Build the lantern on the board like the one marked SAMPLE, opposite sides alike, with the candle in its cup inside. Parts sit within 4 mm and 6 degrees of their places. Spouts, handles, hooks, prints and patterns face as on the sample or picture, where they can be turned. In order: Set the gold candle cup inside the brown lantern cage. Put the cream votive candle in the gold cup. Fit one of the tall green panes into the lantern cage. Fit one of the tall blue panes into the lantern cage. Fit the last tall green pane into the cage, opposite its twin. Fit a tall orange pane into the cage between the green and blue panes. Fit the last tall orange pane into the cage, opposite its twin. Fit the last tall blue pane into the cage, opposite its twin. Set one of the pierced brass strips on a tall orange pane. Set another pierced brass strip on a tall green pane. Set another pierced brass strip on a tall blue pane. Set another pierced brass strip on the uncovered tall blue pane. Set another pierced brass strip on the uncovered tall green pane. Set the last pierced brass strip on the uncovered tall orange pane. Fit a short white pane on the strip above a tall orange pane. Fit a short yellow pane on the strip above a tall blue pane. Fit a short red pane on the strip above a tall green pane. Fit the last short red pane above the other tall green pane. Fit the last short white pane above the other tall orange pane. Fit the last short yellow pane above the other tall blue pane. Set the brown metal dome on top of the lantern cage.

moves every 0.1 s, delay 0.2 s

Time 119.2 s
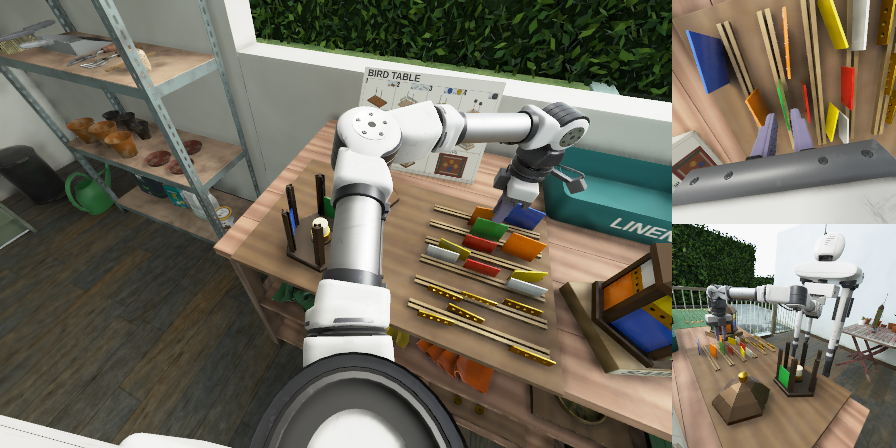C549 R598620358499600499459499409020e511556336

R500500500
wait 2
R499508500
R499516500
R499518500
R500514500
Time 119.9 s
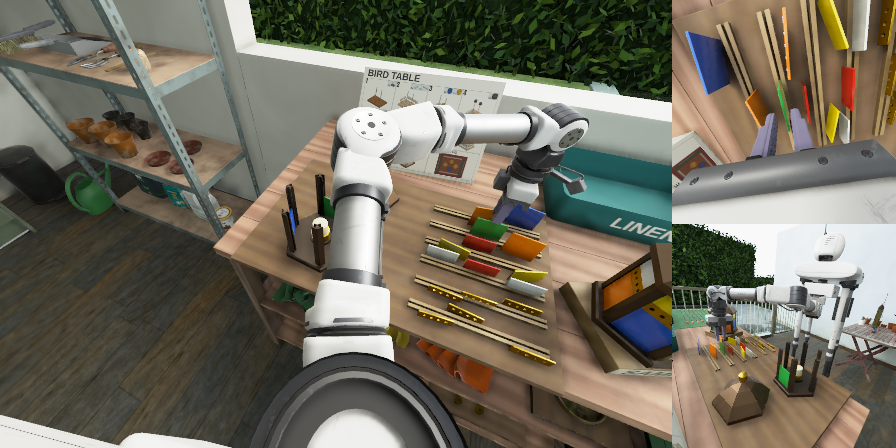C549 R598622358500600500459499409020e511558336

R500508500
hold
hold
R500500500500500500480
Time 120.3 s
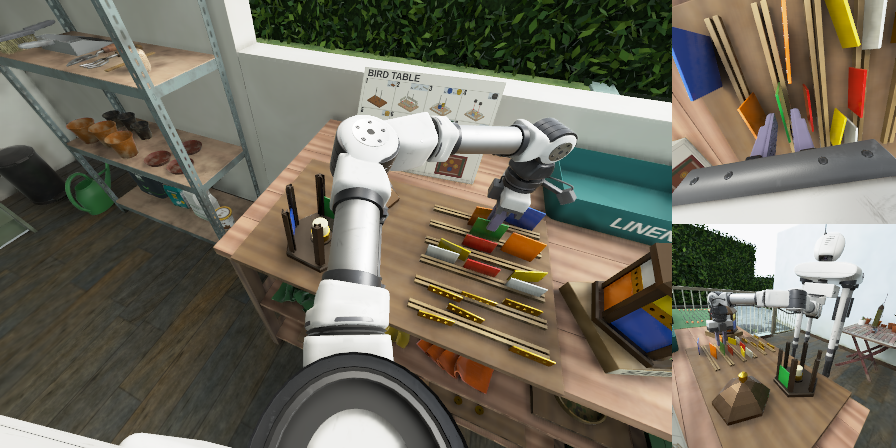C549 R598627358499600500459499409020e511560337

hold
hold
hold
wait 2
R500498500
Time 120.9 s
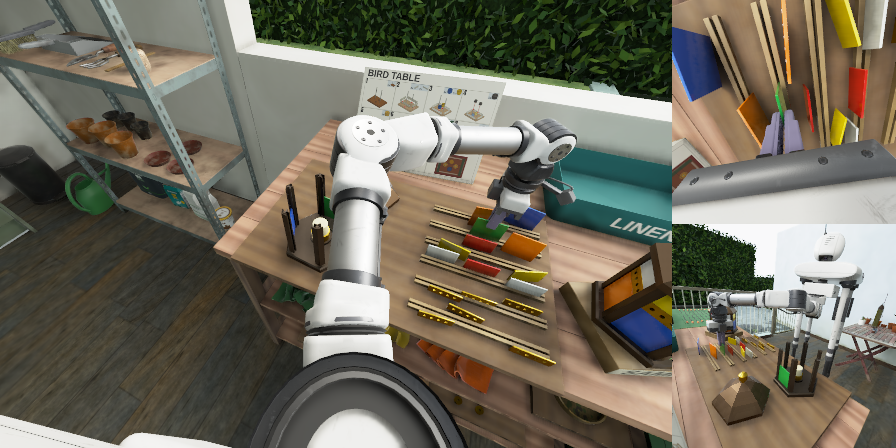C549 R598627358499600500459499409002e511560337

R500491500
R499481500
R497468499
R492457499
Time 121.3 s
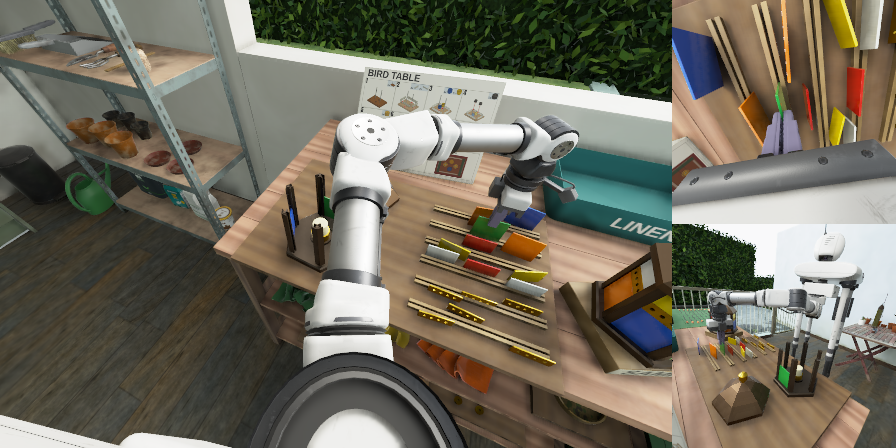C549 R598623358500600499459499409002e510558336

R484451497500501500500
R474452496
R465458495499501500500e468484494
R459464494e462493495
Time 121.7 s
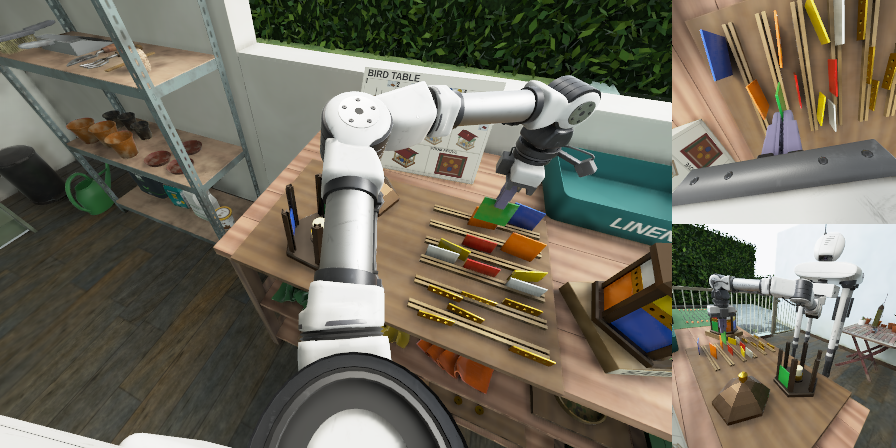C549 R591604357500600500458500409002e504548334

R454471494499502500500e458494493
R450476493e455492489
R448481492
R446486492500501501500
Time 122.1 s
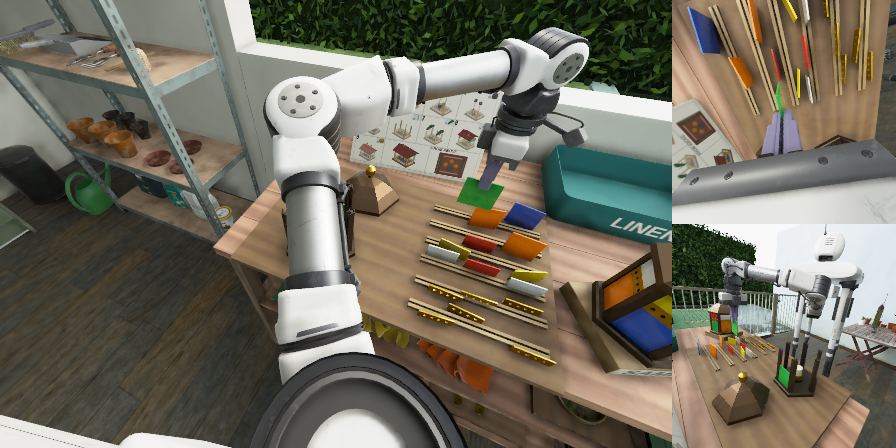C549 R572590355500600500456500410002e486544330

R446490493
R445492493499502500500
R444494492
R444496492
